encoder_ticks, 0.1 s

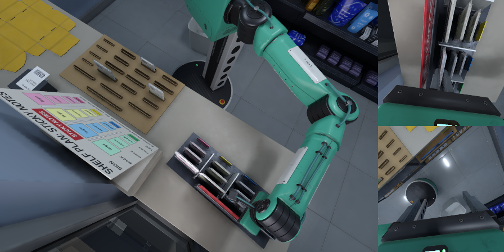R joints 153 82 -118 119 -65 115 -139, 377 -439 340, 0 0 -100, 0 -100 0, 110. L joints 72 93 -67 76 90 -95 -88, 422 778 147, 0 0 -100, -94 -33 0, 7. Torso joints 580. Base. Camera 591 595 795, -23 -24 -94, -86 51 8
3785,2978,705,3402,1312,3358,465,110,2866,3101,1281,2908,3067,973,1050,7,580,0,0,2048

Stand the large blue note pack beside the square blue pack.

3785,2978,705,3402,1312,3358,465,110,2860,3103,1277,2911,3070,982,1052,0,580,0,0,2048
